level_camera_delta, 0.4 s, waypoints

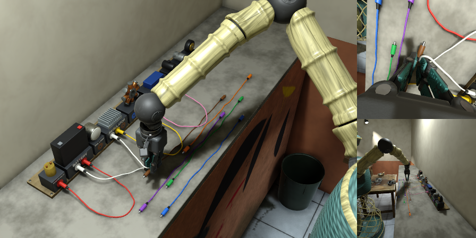R -78 981 869, 0 100 0, -86 0 51, 10. Base. Camera 2053, 0 67 74, 100 0 0

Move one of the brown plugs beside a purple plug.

R437488405500522500490 B500500497
